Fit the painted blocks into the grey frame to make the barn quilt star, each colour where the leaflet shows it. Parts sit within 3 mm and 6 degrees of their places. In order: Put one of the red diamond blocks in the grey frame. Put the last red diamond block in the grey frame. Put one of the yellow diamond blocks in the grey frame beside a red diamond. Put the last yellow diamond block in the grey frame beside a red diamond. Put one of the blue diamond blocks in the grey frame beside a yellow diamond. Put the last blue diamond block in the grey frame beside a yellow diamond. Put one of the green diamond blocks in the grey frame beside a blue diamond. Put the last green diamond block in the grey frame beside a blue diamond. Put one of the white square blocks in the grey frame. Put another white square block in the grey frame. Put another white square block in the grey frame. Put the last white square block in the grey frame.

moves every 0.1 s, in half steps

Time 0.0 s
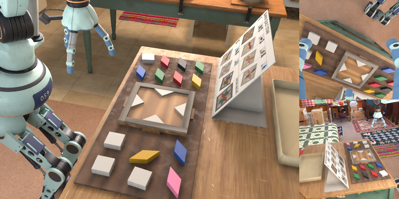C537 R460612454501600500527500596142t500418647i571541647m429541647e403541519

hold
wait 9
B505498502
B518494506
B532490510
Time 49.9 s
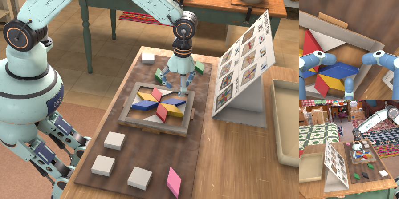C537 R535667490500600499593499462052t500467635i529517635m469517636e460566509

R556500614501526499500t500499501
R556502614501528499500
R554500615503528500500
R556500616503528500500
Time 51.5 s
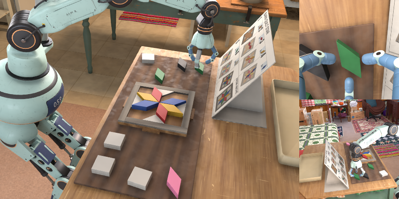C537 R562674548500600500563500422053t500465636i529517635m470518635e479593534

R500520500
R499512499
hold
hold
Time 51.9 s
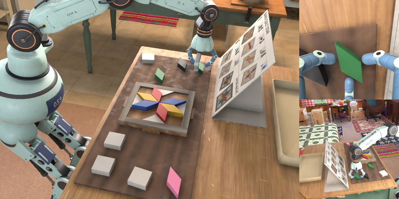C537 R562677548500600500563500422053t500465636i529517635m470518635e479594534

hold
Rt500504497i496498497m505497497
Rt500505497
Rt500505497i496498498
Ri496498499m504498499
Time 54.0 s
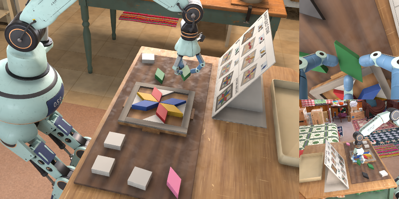C537 R541665514501600500526500404040t500470633i525513633m477512632e463568518

R432500394500542503500
R435502397499538501500
R443504409499534501500i492497496
R457512431499530501500
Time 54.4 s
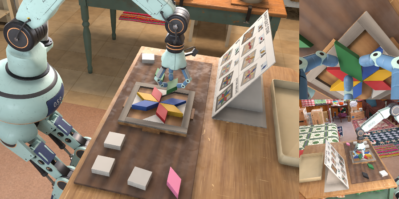C537 R528665493500600501498501400040t500470633i525513633m477512632e454561510

R474518459500524500500t500501499i493497496m505501498
R490512482m504501499
R497502494499504501500m504502499
R500500500
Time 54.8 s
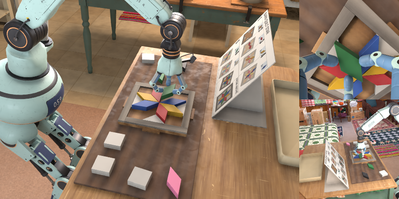C537 R525667489500600501489501401040t500470633i525513633m477512632e453560508

hold
R500502500t500501500
R499508501499502499500
R499512501499506496500
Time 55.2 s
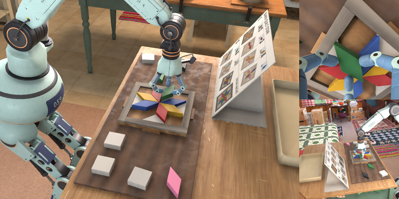C537 R525669489501600500488500401040t500470633i525513633m477513633e454560508

R496512498t500501500
R495510494
R496510496
R499508499m503500499
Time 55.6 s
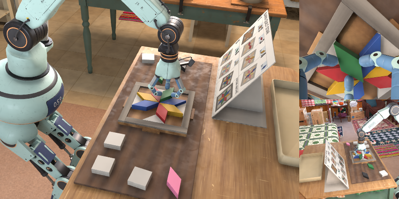C537 R525671488502600500487500401041t500470633i525513632m477513633e453560507

R500508500
R500510500
R500508500
hold
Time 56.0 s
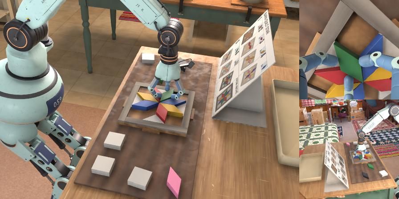C537 R525673488502600500487500401041t500470633i525513632m477513633e454561507

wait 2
Rt500501500i497499499m502500500
Rt500501500i499500500m501500500
Rt500498500i502501500m498501500
Rt500495501i504502501m496502499
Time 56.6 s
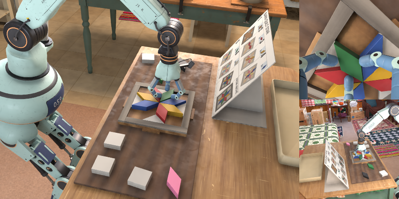C537 R525673488502600500487500401042t500469634i525514632m476513633e454561507

Rt500494503i505503503m493504503
Rt500497501
hold
Rt500501499i501501501m497502502
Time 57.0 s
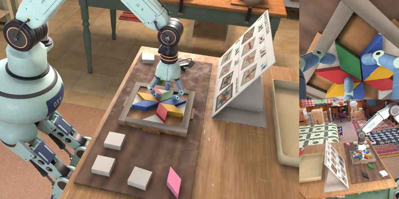C537 R525672488502600500487500401051t500465635i529516635m472516634e454561507

R499500499i501502501m497503502
R499498499t500501500
R500490506500502500500t500500501i501501500
R499476514m498502501
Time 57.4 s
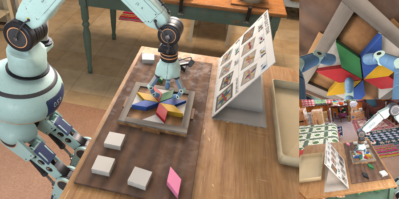C537 R524670489502600500486500401054t500466635i530518636m469518636e454561508

R498472540500506500500m500500499
R492480575500510500500m501499499
R490492600501514501500
R489498614501516501500
